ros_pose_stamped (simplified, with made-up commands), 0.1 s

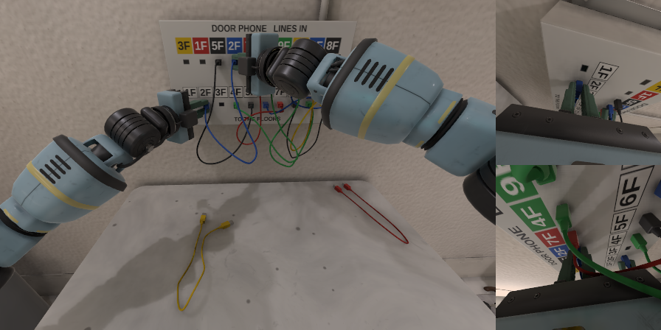R 791 47 1165, 82 57 0, 0 0 -100, 12. L 782 140 1060, 90 -43 0, 0 0 100, 12. Base. Head 2 31. Camera 239 3 1208, 86 3 -51, 3 -100 0
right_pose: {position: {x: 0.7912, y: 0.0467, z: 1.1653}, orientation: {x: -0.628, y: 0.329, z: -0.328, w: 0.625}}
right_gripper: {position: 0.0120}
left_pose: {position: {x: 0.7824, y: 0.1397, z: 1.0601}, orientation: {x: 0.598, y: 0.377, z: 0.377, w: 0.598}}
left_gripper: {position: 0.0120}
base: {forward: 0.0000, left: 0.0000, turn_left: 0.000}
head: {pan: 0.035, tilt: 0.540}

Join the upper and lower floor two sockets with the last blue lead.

right_pose: {position: {x: 0.7922, y: 0.0458, z: 1.1652}, orientation: {x: -0.625, y: 0.332, z: -0.332, w: 0.624}}
right_gripper: {position: 0.0004}
left_pose: {position: {x: 0.7843, y: 0.1407, z: 1.0590}, orientation: {x: 0.596, y: 0.380, z: 0.379, w: 0.597}}
left_gripper: {position: 0.0000}
base: {forward: -0.0003, left: -0.0001, turn_left: 0.000}
